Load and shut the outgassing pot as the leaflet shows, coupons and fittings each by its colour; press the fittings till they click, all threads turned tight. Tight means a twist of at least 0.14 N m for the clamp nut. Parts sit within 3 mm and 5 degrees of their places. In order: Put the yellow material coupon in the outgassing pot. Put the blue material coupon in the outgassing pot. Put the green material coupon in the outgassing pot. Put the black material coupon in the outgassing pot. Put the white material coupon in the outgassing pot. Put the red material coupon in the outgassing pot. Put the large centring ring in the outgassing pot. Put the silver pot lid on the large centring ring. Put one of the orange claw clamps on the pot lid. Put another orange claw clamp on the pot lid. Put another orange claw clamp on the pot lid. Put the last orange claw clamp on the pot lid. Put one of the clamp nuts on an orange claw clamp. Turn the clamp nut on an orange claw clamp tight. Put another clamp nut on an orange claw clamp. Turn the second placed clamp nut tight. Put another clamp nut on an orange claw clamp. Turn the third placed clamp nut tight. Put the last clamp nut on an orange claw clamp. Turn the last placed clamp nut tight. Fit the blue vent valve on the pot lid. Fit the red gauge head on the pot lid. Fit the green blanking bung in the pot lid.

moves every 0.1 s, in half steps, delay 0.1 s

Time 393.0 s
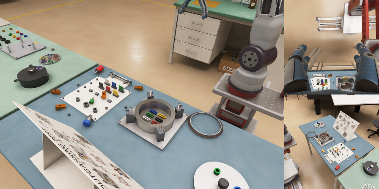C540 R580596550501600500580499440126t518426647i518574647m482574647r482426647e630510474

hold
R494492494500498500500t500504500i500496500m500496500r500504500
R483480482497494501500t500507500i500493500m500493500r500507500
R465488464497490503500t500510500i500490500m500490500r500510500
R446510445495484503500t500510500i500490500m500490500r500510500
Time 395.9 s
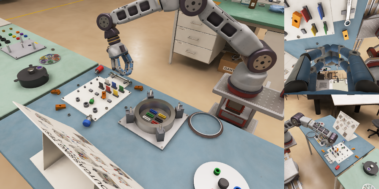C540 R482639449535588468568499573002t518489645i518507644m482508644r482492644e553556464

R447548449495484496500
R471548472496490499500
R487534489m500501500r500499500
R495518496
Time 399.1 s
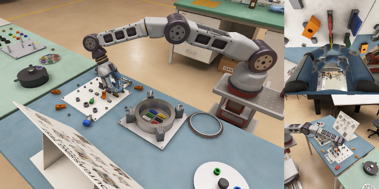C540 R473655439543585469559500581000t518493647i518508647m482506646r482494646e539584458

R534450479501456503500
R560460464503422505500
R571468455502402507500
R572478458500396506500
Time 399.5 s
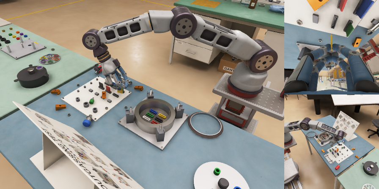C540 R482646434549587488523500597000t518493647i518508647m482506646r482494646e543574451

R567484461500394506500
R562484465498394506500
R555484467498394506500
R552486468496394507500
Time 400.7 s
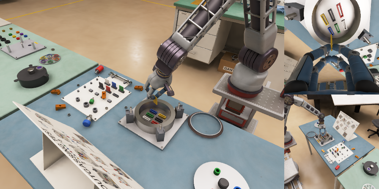C540 R518638411480593531417501444000t518493647i518508647m482506646r482494646e593524429

R534550473497446497500
R514548490498480499500
R501534498
R500512500
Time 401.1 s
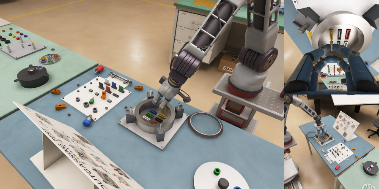C540 R524648406473594521440501420000t518493647i518508647m482506646r482494646e597522428

hold
hold
R497504503501500498500
R496510505503498499500
R497514503
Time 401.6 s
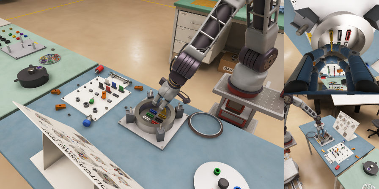C540 R524649406473594521440501420000t518493647i518508647m482506646r482494646e596522428

R499514502
R497514501
R497512501502500501500
R503510499508500509500
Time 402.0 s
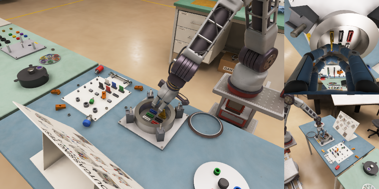C540 R523652407473594522441502419000t518493646i518508647m482506646r482494646e594524427

R508512496513500517500
R511514493517500520500
R508514494515500519500
R506506496508500513500
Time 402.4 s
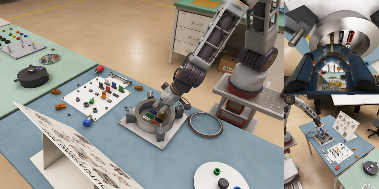C540 R524653406464589529441502420000t518493646i518508647m482506646r482494646e595525423

R503500499
hold
hold
Rt500507497i500489495m500491496r500509496
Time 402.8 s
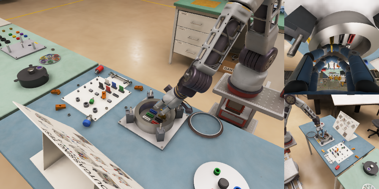C540 R525654405459585532441502420000t518493646i518508647m482506646r482494646e595525421

Rt500502499i500496499m500497499r500503499
Rt500499500i500501500m500501500r500499500
hold
Ri500501500m500501500r500499500
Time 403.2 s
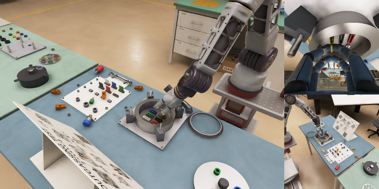C540 R525654405459585532441502420001t518492647i518509647m482507647r482493647e595525421

Rt500499500i500501500
Rt500497500i500503500m500503500r500497500
Rt500494500i500505500m500506500r500494500
Rt500496500i500504500
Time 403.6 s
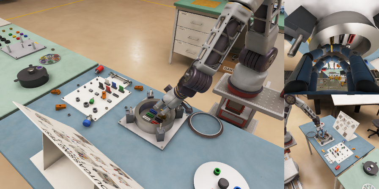C540 R525654405459585532441502420004t518490647i518511647m482508647r482492647e595525421

Ri500502500
Rm500502500
Rr500499500
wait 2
R500478500
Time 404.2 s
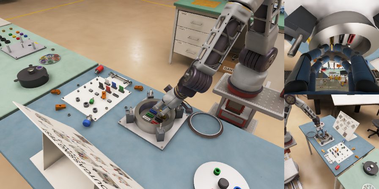C540 R525654405459585532441502420012t518486647i518514647m482514647r482486647e595525421

R497454503t500499500m500501500r500499500
R482432515
R466426529
R446440552
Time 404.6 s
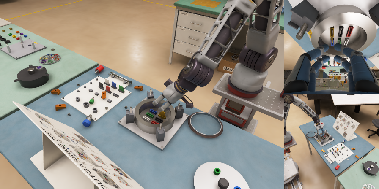C540 R523645407459585532441502420013t518486647i518514647m482514647r482486647e599522425

R426466567
R417488576
R414502578
R414512578
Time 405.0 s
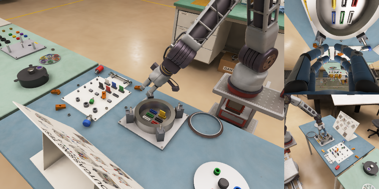C540 R509636420460586532440502420013t518485647i518514647m482515647r482485647e597521433

R417516576499500502500
R417516576
R416516578
R416516578
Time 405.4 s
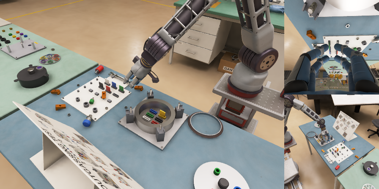C540 R490639437460586532440502420013t518485647i518514647m482515647r482485647e585526439

R417516576
R421520571
R429526564
R452534544499500502500
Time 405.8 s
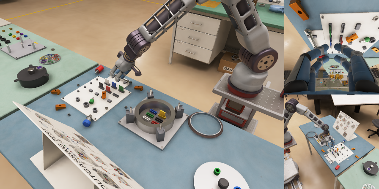C540 R472643453460586532440502420013t518485647i518514647m482515647r482485647e573534446

R476538522
R492526506
hold
hold
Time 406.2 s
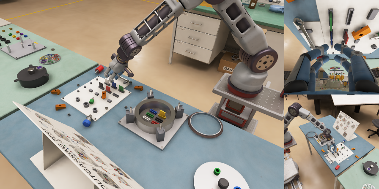C540 R465650459459586531440501420013t518485647i518514647m482515647r482485647e566540448

R500500500
R500502500
R501510498
R503518499
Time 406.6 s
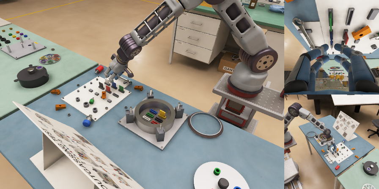C540 R465650459459586531440501420013t518485647i518514647m482515647r482485647e566540448

R503522499
R500520500
R500516500
R500510500
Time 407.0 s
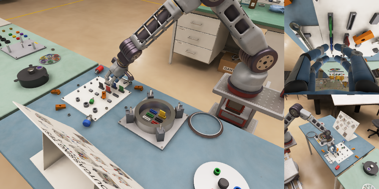C540 R465655459459586531440501420013t518485647i518514647m482515647r482485647e564542448

hold
hold
Rt500502500i500497500m500498500r500502500
Rt500505500i500494500m500495500r500505500
Rt500505500i500494500r500505500
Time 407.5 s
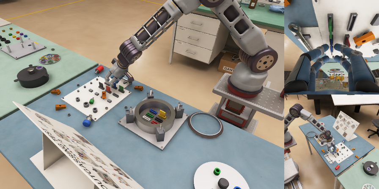C540 R465656459459586531440501420011t518486647i518513647m482514647r482486647e563542448

Rt500505500i500493499m500495500r500505500
Rt500505500i500494499m500495500r500505500
Rt500501500i500498500m500495500r500505500
Rt500502499i500496499m500498499r500502499
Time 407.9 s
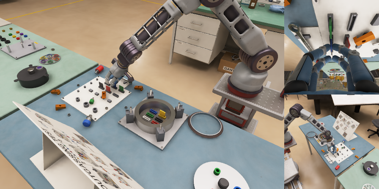C540 R465656459459586531440501420001t518491647i518508647m482508647r482492647e564542448

Rt500505497i500491496m500494497r500506497
Rt500509495i500486493m500490494r500510494
Rt500510495i500485492m500488494r500512494
Ri500486493
hold
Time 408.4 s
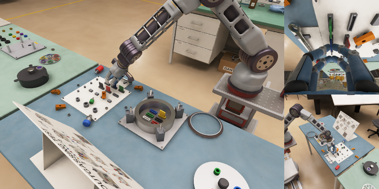C540 R465656459459586531440501420000t518492646i518507647m482506645r482494645e563542448

hold
R500476500
R503450497
R518428483501500503500
R539422464503500503500
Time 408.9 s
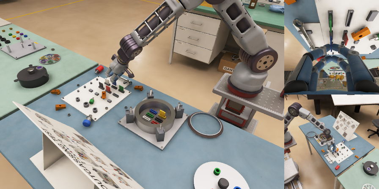C540 R466649458459586532440501420000t518492646i518507647m482506645r482494645e566540448

R563436442503500505500
R578462426504500506500
R585484418506500506500
R587498417506502506500
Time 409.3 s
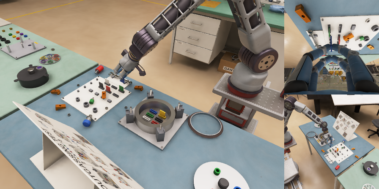C540 R480637445455582534441501420000t518492646i518507647m482506645r482494645e580529443

R590506415506502506500
R590508415506500508500
R590510415506500508500
R587512417506500506500
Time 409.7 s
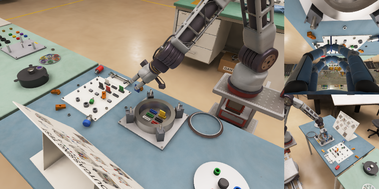C540 R500638427450578538440500420000t518492646i518507647m482506645r482494645e591523434

R582516421504500506500
R574524431503502503500
R548540456502502501500
R518546483502500501500
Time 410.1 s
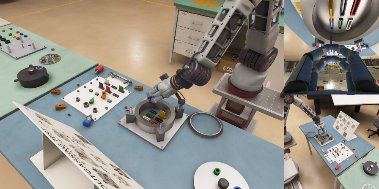C540 R517642411447574541440501420000t518492646i518507647m482506645r482494645e598523424

R503532497
hold
hold
hold
R500508500
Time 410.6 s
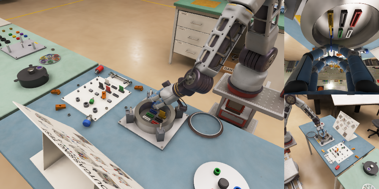C540 R518647410446574541440501420000t518492646i518507647m482506645r482494645e595526420

R500514500
R501516498
R501514498
R501512498
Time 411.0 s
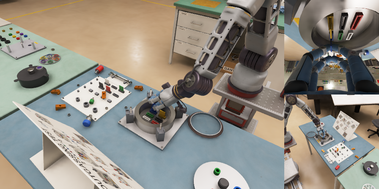C540 R518650410447574541440501420000t518492646i518507647m482506645r482494645e594527419

R503512499
R497510501494500492500
R492508506487500481500
R489506509484500478500
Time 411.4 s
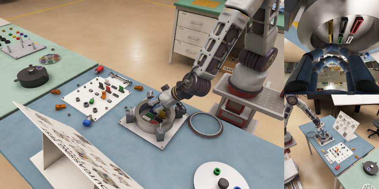C540 R518652410450577539440502420000t518492646i518507647m482506645r482494645e593528418

R489506507485500482500
R494502504491500489500
hold
hold
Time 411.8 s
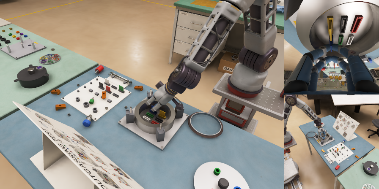C540 R516654411459585532440502420000t518492646i518507647m482506645r482494645e591527423

hold
Rt500505498i500493497m500495498r500506498
Rt499500500i500499500m500499500r500501500
Rt500499500i500501500m500501500r500499500
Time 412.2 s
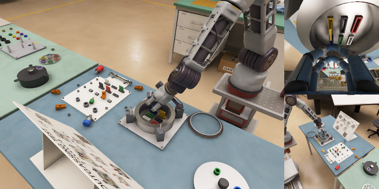C540 R516654411459585532440502420000t518492646i518507647m482506646r482494646e591527424

hold
Rt500499499i500501499m500501499r500499499
hold
Rt500496500i500504500m500504500r500496500
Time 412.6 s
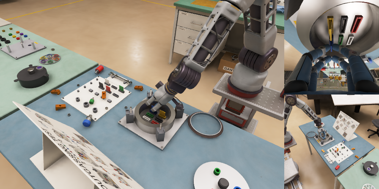C540 R516654411459585532440502420003t518490646i518509647m482508645r482492646e591526424

hold
Ri500504500m500504500r500496500
Rm500503501r500497501
hold
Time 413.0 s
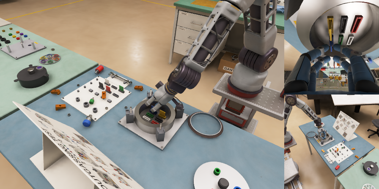C540 R516654411459585532440502420011t518486646i518513647m482512646r482488646e591526424

Ri500501500m500502501r500498501
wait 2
R499478502
R494452506t500499500i500501500m500502500r500498500
R476436524
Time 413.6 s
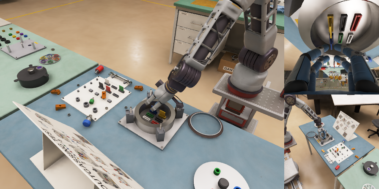C540 R516650411459585532440502420012t518486646i518514647m482514646r482486647e592526424

R454438544m500501500r500499500
R435456565
R423476578
R416490585
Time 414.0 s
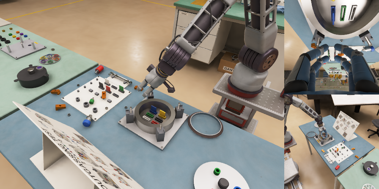C540 R505639422459586532440502420013t518485646i518515647m482515646r482485647e594522432

R414494586499500502500
R414500586
R417504583
R426522575
